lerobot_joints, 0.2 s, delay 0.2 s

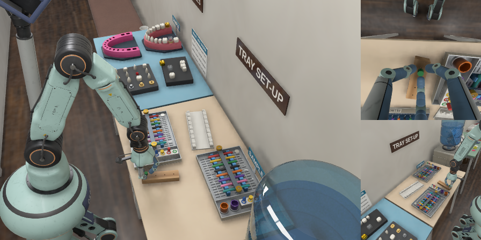R joints -1 13 139 6 17 -75, 303 12 48, 3 3 -100, 33 94 4, 23, tips 0 -19 146, 17 9 146, -17 10 146. Torso joints 272. Base. Camera 319 -925 1168, 10 73 -67, 99 -15 -2
{"j1.pos": -0.7, "j2.pos": 13.3, "j3.pos": 139.4, "j4.pos": 5.7, "j5.pos": 17.3, "j6.pos": -75.3, "grip.pos": 16, "thumb_x.pos": 0.0, "thumb_y.pos": -19.2, "thumb_z.pos": 146.1, "index_x.pos": 17.0, "index_y.pos": 9.4, "index_z.pos": 146.1, "middle_x.pos": -17.4, "middle_y.pos": 10.0, "middle_z.pos": 146.3, "t1.pos": 272.4, "forward.pos": 0.0, "left.pos": 0.0, "turn_left.pos": 0.0}

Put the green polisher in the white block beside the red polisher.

{"j1.pos": -0.7, "j2.pos": 13.5, "j3.pos": 139.5, "j4.pos": 6.0, "j5.pos": 17.1, "j6.pos": -75.6, "grip.pos": 11, "thumb_x.pos": 0.0, "thumb_y.pos": -15.2, "thumb_z.pos": 146.1, "index_x.pos": 13.0, "index_y.pos": 7.4, "index_z.pos": 146.1, "middle_x.pos": -13.4, "middle_y.pos": 8.0, "middle_z.pos": 146.3, "t1.pos": 272.5, "forward.pos": -0.1, "left.pos": -0.1, "turn_left.pos": 0.0}
